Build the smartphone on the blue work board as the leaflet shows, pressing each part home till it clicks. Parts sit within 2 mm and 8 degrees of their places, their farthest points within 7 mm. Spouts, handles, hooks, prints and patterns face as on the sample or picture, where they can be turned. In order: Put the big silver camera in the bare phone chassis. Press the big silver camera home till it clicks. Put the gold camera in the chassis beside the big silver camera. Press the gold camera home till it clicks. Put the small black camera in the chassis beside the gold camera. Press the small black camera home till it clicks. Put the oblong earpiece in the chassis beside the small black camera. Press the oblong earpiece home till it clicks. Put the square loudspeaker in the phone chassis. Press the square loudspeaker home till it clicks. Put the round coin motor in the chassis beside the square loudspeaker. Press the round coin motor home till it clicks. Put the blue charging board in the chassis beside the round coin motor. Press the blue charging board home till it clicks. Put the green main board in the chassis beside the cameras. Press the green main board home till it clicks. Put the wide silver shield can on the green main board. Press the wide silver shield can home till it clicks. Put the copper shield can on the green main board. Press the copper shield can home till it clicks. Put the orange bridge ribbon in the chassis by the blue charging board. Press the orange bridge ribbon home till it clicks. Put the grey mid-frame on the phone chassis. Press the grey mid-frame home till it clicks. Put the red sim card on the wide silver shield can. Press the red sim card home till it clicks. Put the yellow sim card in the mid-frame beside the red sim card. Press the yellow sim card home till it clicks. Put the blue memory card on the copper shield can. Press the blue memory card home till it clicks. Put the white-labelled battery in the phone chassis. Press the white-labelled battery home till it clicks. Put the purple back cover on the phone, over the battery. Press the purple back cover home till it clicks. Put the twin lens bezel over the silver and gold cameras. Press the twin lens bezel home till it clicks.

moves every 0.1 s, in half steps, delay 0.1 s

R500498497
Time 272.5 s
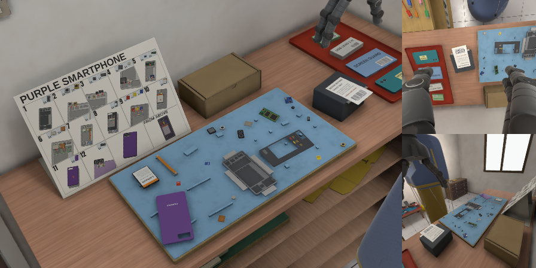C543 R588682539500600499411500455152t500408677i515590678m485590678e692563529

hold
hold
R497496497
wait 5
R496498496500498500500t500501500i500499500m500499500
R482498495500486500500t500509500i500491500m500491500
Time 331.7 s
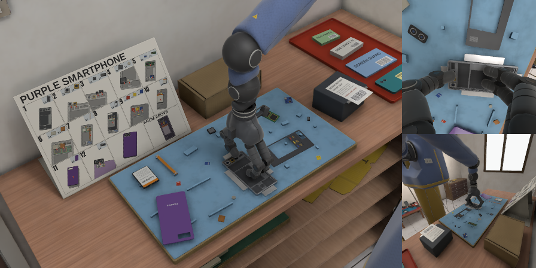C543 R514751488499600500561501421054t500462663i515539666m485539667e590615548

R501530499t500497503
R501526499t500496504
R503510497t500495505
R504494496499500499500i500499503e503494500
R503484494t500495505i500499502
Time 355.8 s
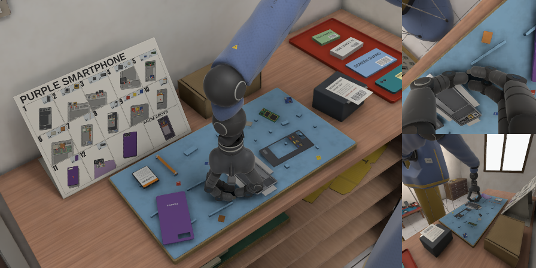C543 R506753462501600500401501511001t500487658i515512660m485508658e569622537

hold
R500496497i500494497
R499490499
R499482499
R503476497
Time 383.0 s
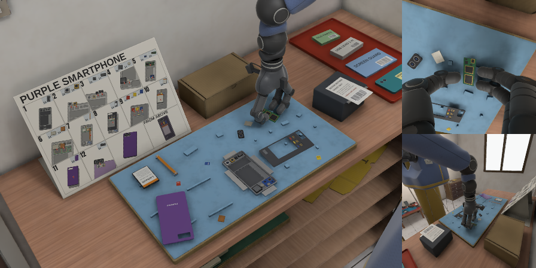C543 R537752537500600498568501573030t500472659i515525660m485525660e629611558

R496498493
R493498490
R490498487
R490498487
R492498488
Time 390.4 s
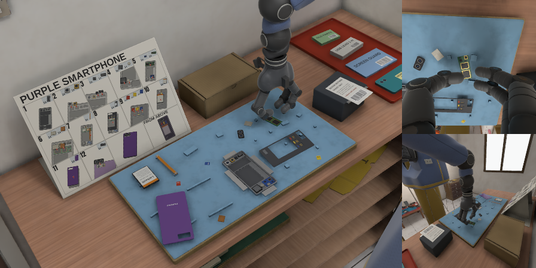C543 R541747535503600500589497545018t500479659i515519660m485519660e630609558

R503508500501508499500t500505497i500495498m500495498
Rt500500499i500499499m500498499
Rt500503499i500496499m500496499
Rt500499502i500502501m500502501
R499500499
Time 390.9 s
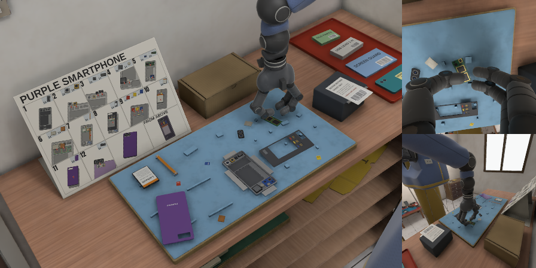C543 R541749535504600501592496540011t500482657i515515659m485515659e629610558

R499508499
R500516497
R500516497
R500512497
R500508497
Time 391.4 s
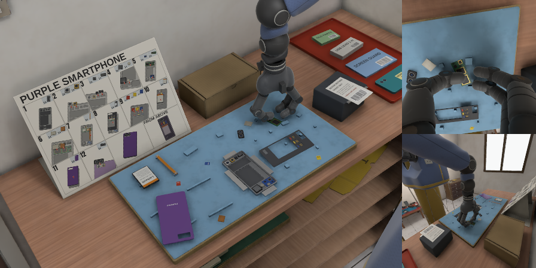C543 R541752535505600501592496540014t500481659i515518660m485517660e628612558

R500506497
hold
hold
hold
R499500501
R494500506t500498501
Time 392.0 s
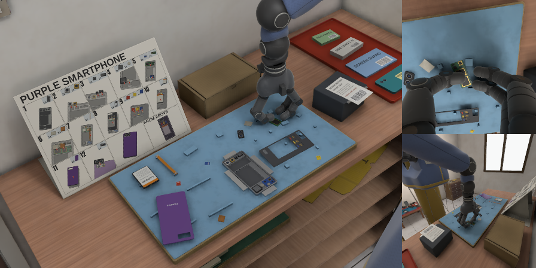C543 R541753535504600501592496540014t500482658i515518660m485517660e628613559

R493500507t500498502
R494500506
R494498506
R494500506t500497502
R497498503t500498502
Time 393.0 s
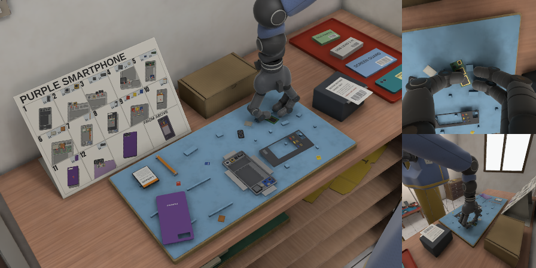C543 R539752538504600501592496540016t500479660i515518660m485517660e628612558

R500480497
hold
Rt500501499
hold
R500496497500504500500t500496499i500504500m500505500
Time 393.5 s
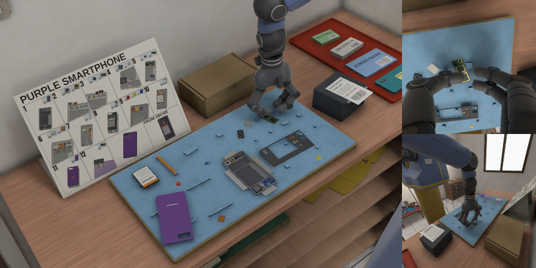C543 R539749538504600501592496540015t500480659i515518660m485517660e629611558

R499490496500512500500t500487501i500513500m500513500
R497484497500524500500t500482504i500520506m500520506
R494482497501542501500t500484505e507504502
R493486496500558503500t500491504i500510505e507510502
R493492493500564503500e508514503
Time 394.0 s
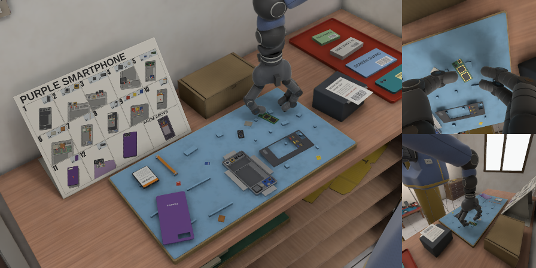C543 R538746538504600500599496515052t500462663i515537665m485536665e630611558

R493496493500564503500t500499501e508516503
R492496494500564503500
R493498496500564503500
R493502496501560501500t500499500
R493506496501552501500
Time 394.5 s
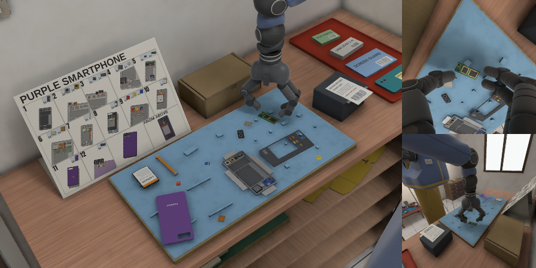C543 R536746537501600498589499454055t500460664i515538666m485538666e632616559

R494508494501538501500
R496508496500524500500
R500506497500512500500
hold
R500496497
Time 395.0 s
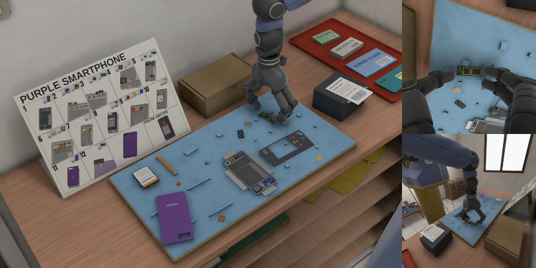C543 R535748536500600499574499432056t500460664i515538666m485538666e632619560

hold
hold
hold
R500506497501500501500
R500514497
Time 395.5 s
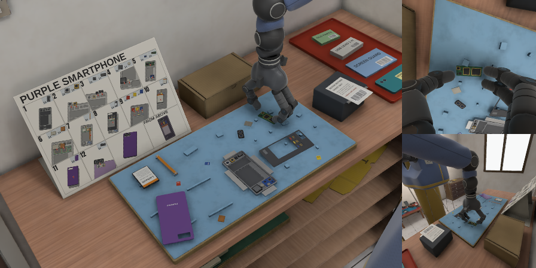C543 R535749536500600499574500433056t500460664i515538666m485538666e632619560

R500516497
R500512497e494506500
R500508497
R500504497
hold
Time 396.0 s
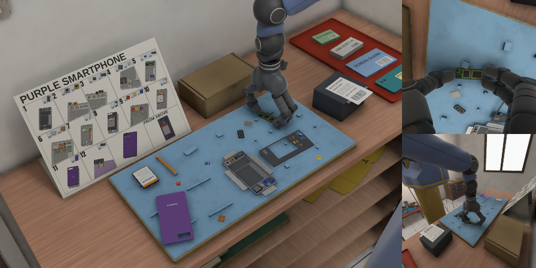C543 R535752536499600499574500433056t500460664i515539666m485538666e631620560

Rt500500501
hold
Rm500501501
Rt500503498i500495494m500496494
Rt500506494m500495494
R500500497t500505495i500495495
Ri500496499m500496499
hold
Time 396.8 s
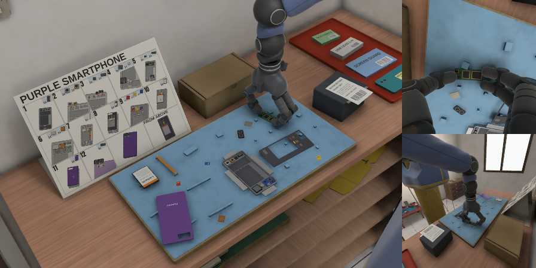C543 R535753536499600499574500433046t500465659i515534660m485533660e631621560

Rt500501500
Rt500502500
Rt500503500i500499500
Rt500498501
R500494497t500496502i500502501m500501501
R500490497t500495504i500505504m500505504
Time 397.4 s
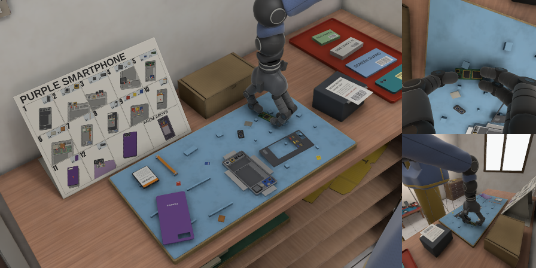C543 R535752536499600499574500433042t500466659i515530660m485531660e632621560

R500480497t500496505i500508506m500507506
R500470497t500497503m500507505
R500478497t500499501m500504502
hold
R500498497
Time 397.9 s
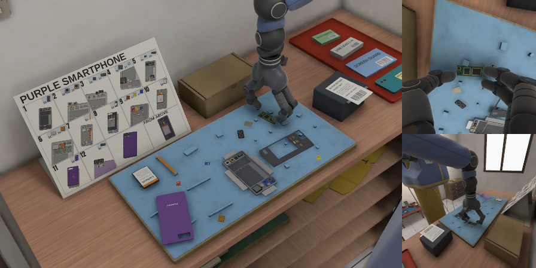C543 R535748536499600499574500433055t500461664i515538666m485538666e633618560

hold
R500498497503500500500
R500506497
R502516496
R500518497
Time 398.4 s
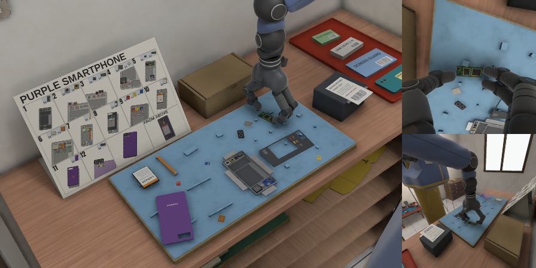C543 R536750536499600500574501433055t500461664i515538666m485539666e632620560

R499514499
R500508497
R501504499
R501504499
Ri500501501
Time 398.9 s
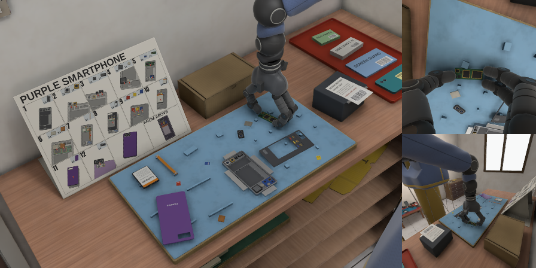C543 R535752536500600500574500433054t500461664i515538665m485538665e631621560

hold
R500504497
Rt500501498i500497495m500496495
Rt500505495i500496495m500495495
R501500499i500495495
Rt500502498i500501500m500501500
Rt500500502i500499500m500499500
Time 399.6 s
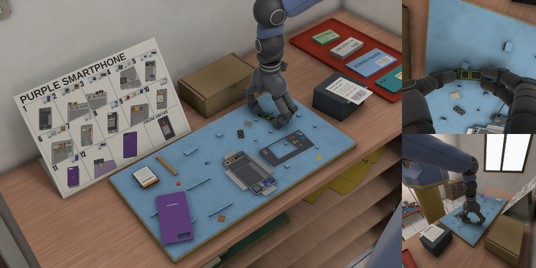C543 R535753536499600500574501433050t500463660i515535661m485535661e632621560

R500496497t500502503i500497500m500497500
Rt500504502i500495499m500495499
Rt500505500m500496499
R500494497t500506497i500495497m500495497
R500490497
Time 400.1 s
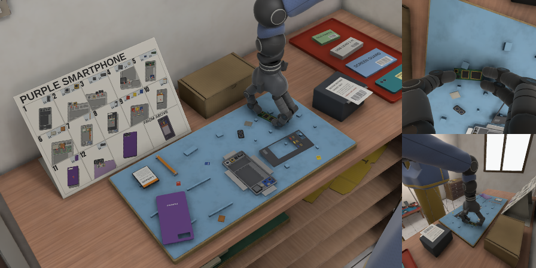C543 R535752536499600500574501433050t500462663i515535662m485535662e632621560

R500484497
R499478493500504500500
R491474479500520500500e493488498
R480474461500538500500
R470480445500556500500
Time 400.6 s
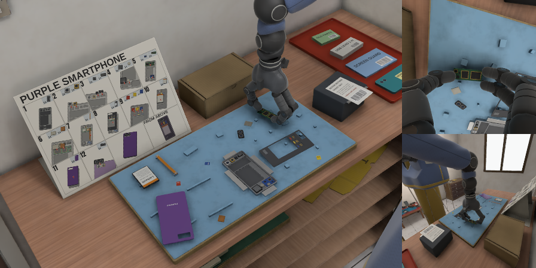C543 R534748533499600500566501425050t500462663i515534660m485534660e630619559

R465486434500570500500
R461490430501574499500e444516493
R462492428500576500500e441514490
R462496428500576500500e444518490
R464496430500574500500e446522490
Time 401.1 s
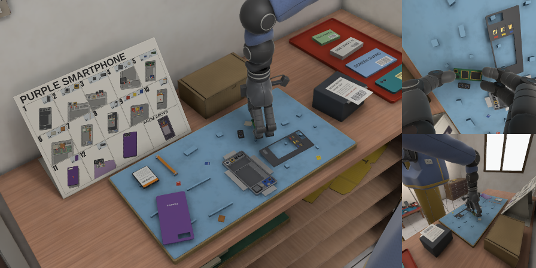C543 R524745515500600501504501400050t500461663i515534660m485534660e614622557

R464498427499576501500e447526487
R461500427499578501500e440526483
R464504430500576500500e434494480
R465504434499570501500e429456471
R472504447499554501500e443464474
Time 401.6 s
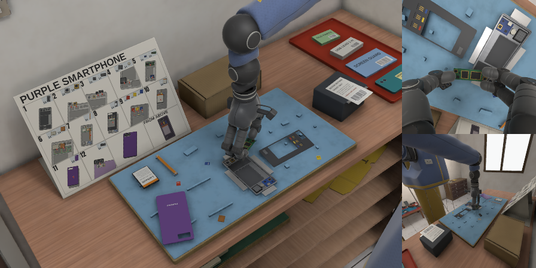C543 R514746496500600501436501423050t500461663i515534660m485534660e595621551

R483508464500538500500e469498488
R492506483500522500500e489512497
Re501508501
R500496497
R502498496500500500500
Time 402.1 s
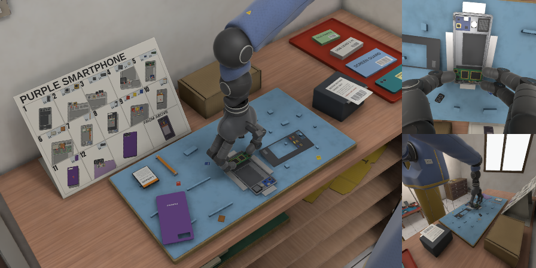C543 R511748490501600501419501441050t500461663i515534660m485534660e590620548

R499496496
hold
R499502496
R499508496500498500500
R499510496
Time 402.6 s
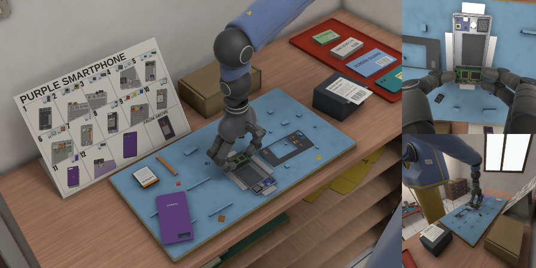C543 R511748489501600501419501441050t500461663i515534660m485534660e590621548

R500508497
hold
hold
hold
R500496497t500506498i500497500m500497500
R500494497t500503499i500500502m500500502
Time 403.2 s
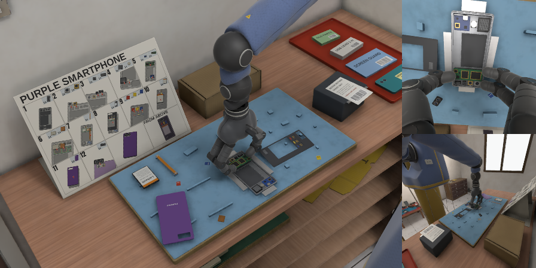C543 R511750489501600501420501441050t500461663i515534660m485534660e590622548

Rt500501499i500503504m500503504
R500496497t500499501i500503504m500503504
R499496496m500503503
R486496488497500503500m500501501
R474498481496500504500
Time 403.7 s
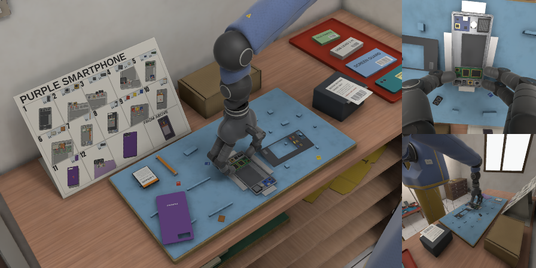C543 R510749488500600500420500441055t500461663i515538665m485538665e590622548

R468500478497500506500
R471500478497500506500
R483500485
R494504494
R501510499
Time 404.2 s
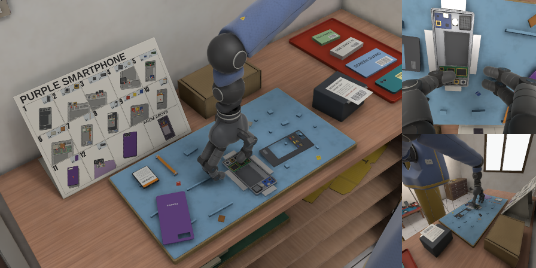C543 R504750484497600497420496441055t500461663i515538665m485538665e587625547

R503516500
R503526500
R503534500e501520501
R501532499t500496504
R499526496t500494507
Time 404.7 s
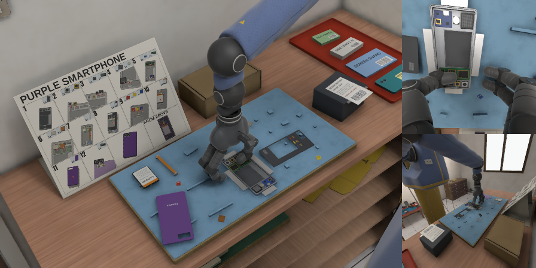C543 R505752485498600498420497441051t500465657i515538665m485538665e586625547

R497508494t500494509
R495488491t500493509m500500501
R496476493t500493508
R499472496
R503478497t500500499
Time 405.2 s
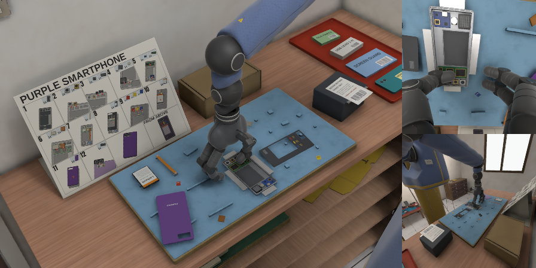C543 R503749484497600498420496441058t500458666i515538665m485538665e586623547

Rt500503498
Rt500503498
R499498496t500502499
hold
hold
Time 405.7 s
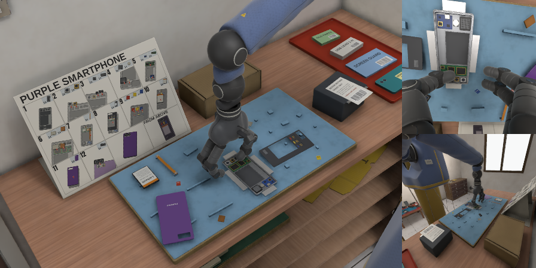C543 R504747484497600497420496441055t500461664i515538665m485538665e587623547

R514498506501500499500
R526498516503500497500e514490506
R532498519503500494500e514490506
R529498516503500494500
R518500508503500497500
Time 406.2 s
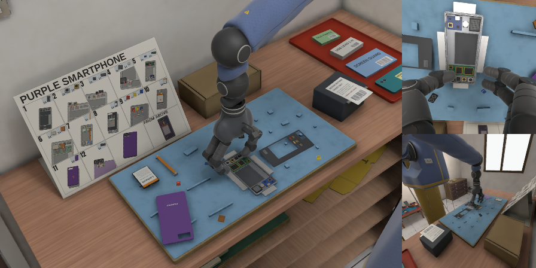C543 R509747488499600499420499441055t500461664i515538665m485538665e591621549

R504496502
R500498497501500499500
hold
hold
hold
